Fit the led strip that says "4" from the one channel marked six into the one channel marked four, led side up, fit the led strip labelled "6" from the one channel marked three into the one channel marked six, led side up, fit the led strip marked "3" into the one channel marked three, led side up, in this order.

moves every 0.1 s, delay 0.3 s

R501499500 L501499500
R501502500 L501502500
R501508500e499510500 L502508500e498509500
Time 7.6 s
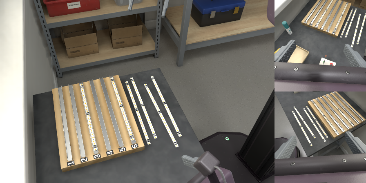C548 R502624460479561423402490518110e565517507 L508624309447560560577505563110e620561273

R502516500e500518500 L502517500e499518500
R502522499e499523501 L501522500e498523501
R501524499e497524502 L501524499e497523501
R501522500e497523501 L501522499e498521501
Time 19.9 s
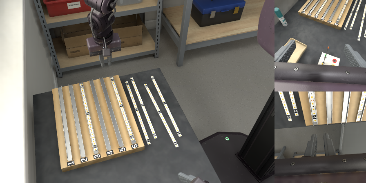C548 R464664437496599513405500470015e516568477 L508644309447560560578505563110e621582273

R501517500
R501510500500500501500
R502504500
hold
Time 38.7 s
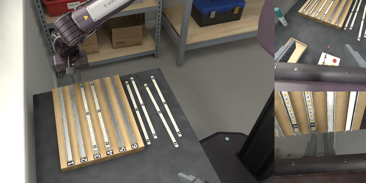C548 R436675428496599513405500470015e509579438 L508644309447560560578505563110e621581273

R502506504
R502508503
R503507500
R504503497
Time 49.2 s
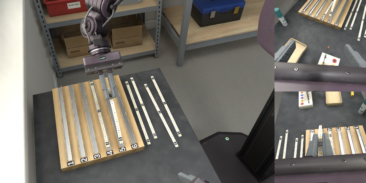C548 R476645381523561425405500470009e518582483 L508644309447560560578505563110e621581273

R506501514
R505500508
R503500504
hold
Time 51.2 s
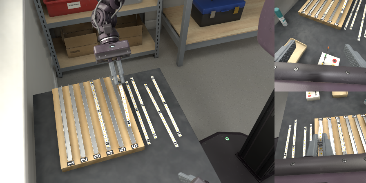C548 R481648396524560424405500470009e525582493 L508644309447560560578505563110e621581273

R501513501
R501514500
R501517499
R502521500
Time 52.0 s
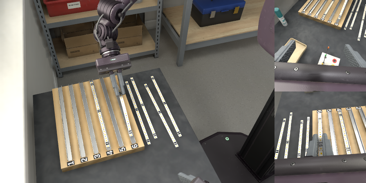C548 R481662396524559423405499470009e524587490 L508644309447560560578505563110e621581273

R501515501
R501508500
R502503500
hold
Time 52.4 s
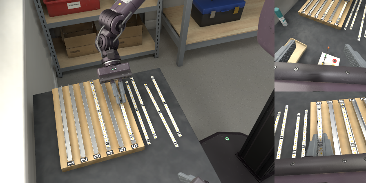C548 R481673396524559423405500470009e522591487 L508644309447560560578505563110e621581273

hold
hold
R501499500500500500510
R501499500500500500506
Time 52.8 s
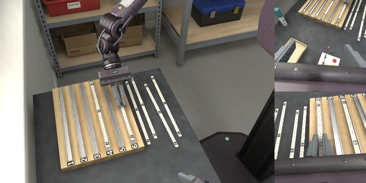C548 R481675396524559423405499470009e522592487 L508644309447560560578505563110e621581273

hold
R501499500
hold
hold
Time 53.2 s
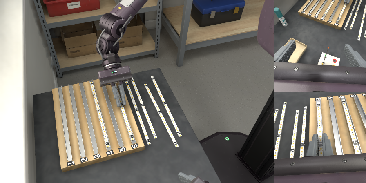C548 R481675396524559423405499470009e522592486 L508644309447560560578505563110e621581273

R499498500
R496496499
R494497498
R494501497
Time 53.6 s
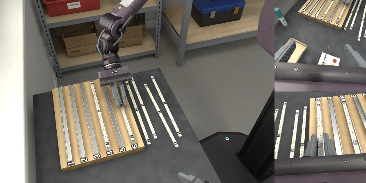C548 R481675396524559423405499470015e522592486 L508644309447560560578505563110e621581273

R496504498
R499506500
R501505501
hold
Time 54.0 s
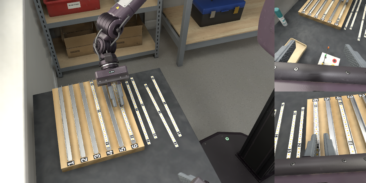C548 R478675395524559423405500470015e521592484 L508644309447560560578505563110e621581273

hold
hold
R502497501
R502490501
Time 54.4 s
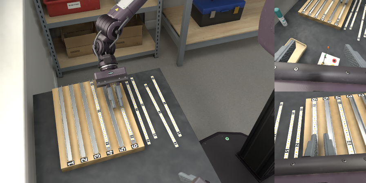C548 R477675395524559423405499470015e520593483 L509644309447560560577505563110e621581273

R504478500
R510473501
R526480502501499500500
R541490503
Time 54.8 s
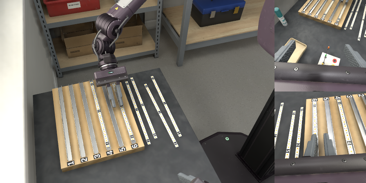C548 R478675395524559423405500470015e521592484 L508645309447560560578505563110e621581273

R548496503501499500500
R550499503501498500500
R550500503
R547503503501499500500
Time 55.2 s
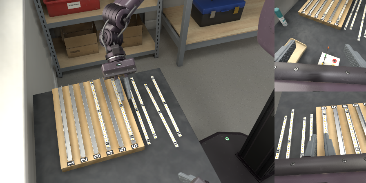C548 R488666396524560424405500470015e526587493 L508644309447560560578505563110e621581273

R534511502
R519519501500499500500
R509519501
R503512501
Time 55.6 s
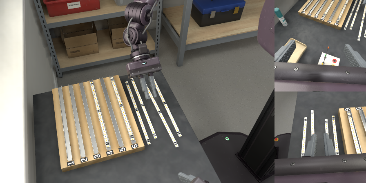C548 R509667397525562425405500468015e534585502 L508644309447560560578505563110e621581273

R501505500
hold
hold
hold
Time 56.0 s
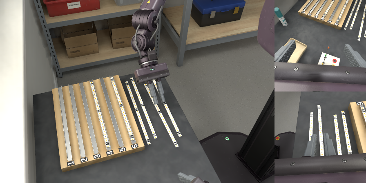C548 R514674397526562426406500467015e534587501 L508645309447560560578505563110e620581273

R502504497
R503510493
R504514491
R504514491
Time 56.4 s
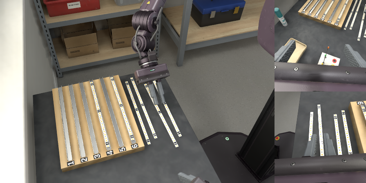C548 R514674397526561426406500467015e534587501 L508644309447560560578505563110e621581273

R503512495
R502509498
R501507499
R501506500
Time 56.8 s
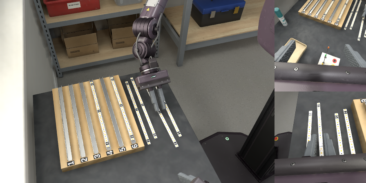C548 R515680394526561426406500467015e531590498 L508644309447560560577505563110e621581273

hold
hold
hold
R501499500500500500485
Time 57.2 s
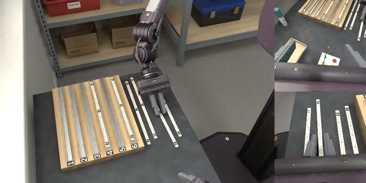C548 R515683393526561426406500467015e530592496 L508644309447560560578505563110e621581273

hold
hold
hold
hold
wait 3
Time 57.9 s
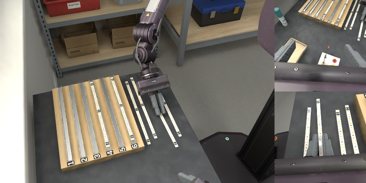C548 R515683393526561426406500467009e530592496 L508644309447560560578505563110e621581273

R501495500
R501490500
R501485501
R501480501
R501471500
R501464500
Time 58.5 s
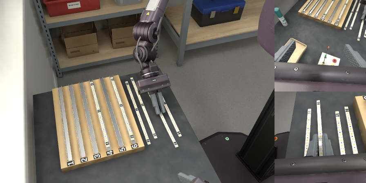C548 R515682393526561426406500467009e531592497 L508644309447560560578505563110e621581273

R501460500
R501458500
R501457500
R499459500
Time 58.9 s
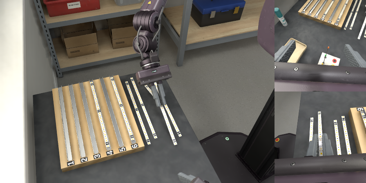C548 R515670393526562426405500467009e534587501 L508644309447560560578505563110e621581273

R488464499
R476471497
R463484496500500500500e482500485
R454496495500501500500e476502479
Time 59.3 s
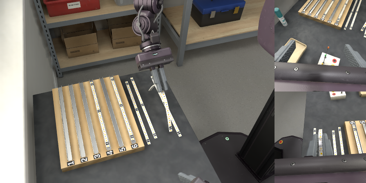C548 R515652393526562426405500467009e538582505 L508644309447560560578505563110e621581273

R451501495
R451503495500501501500
R452502495500501501500
R452502496
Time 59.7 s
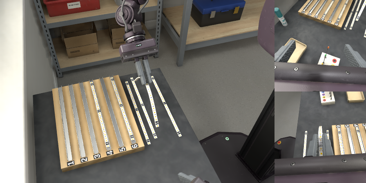C548 R502644392526561426405500467009e532581500 L508644309447560560578505563110e621582273

R453502496500502501500
R455502495
R460502496
R466502497
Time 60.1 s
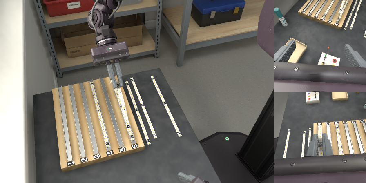C548 R477645389525561425405500468009e521583487 L508644309447560560577505563110e621582273

R473501498500501500500
R480500498
R488499499
R493499499
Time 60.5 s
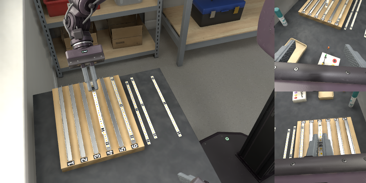C548 R459646388524561425405500470009e513582471 L508645309447560560577505563110e621582273

R498499500
hold
hold
hold
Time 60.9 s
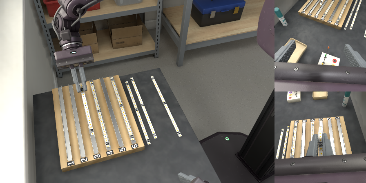C548 R452647387524561425405500470009e511581462 L508644309447560560578505563110e621582273

hold
hold
R503500500
hold
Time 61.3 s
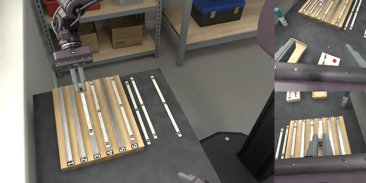C548 R452647387524561424405500470009e510581462 L508644309447560560578505563110e621582273

hold
R502499501
hold
R502501500
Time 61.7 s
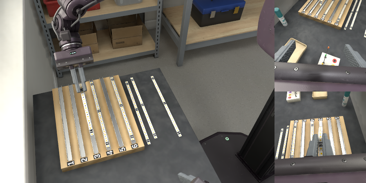C548 R452647387524561425405500470009e511581462 L508644309447560560578505563110e621582273

R502505500
R502509501
R502512501
R502513500
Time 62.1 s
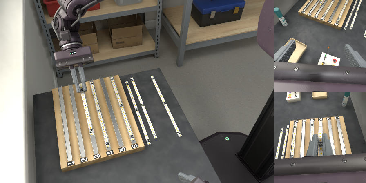C548 R452647387524561425405500470009e511581462 L508644309447560560578505563110e621582273

R502512500
R502512500
R502513501
R502515501
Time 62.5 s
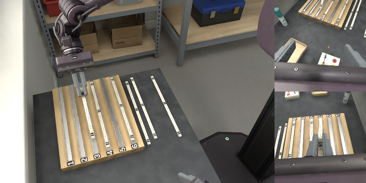C548 R452652387524561425405500470009e510583461 L508644309447560560578505563110e621582273

R502520500
R502523500
R502523500
R502522500501501500500e501515479
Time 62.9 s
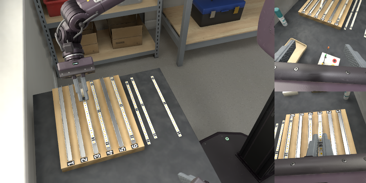C548 R452659387524561425405500470009e510586459 L508644309447560560578505563110e621582273

R502522501e502516477
R502518501e502514481
R502512500e502510487
R502505500e502506490
